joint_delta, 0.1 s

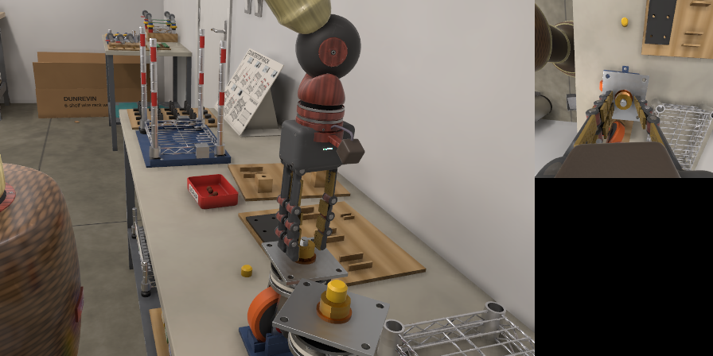R joints 9 10 35 98 0 38 -115, 540 -75 191, -1 0 -100, 96 28 0, 42. Torso joints 248. Base. Camera 337 -684 542, 20 90 -38, 98 -19 7

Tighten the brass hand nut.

R499501500499499501506485 B500500500
